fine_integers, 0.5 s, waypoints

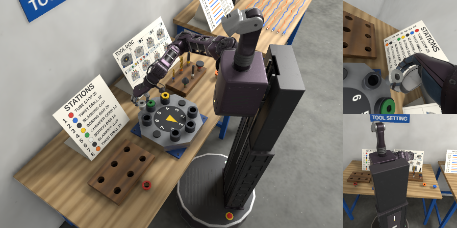R 453 -97 963, 0 0 -100, 94 33 0, 34, tips 13 14 104, 20 61 106, 5 61 105, -8 35 47, -18 35 43. Base. Camera 259 763 1997, 3 -61 -79, -100 -6 1
45273,-9666,96314,18159,25604,-8,3417,1311,1406,10434,1992,6095,10559,519,6071,10531,-831,3526,4744,-1836,3485,4317,0,0,0

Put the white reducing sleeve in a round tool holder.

42910,-6808,93610,17484,26092,47,1922,1554,4176,9644,1812,4599,10158,494,4692,10035,-837,3540,4728,-1778,3408,4374,-3,-5,0
